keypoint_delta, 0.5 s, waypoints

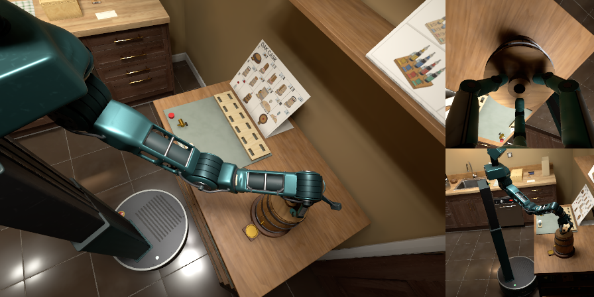R 324 696 207, 0 100 0, -89 0 -46, 52, tips 0 -33 153, 30 18 152, -30 17 152. Base. Camera 925, 10 86 49, 99 -12 0

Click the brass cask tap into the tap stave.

R460468540504494504553504501t500504499i494497500m505497499 B500500500
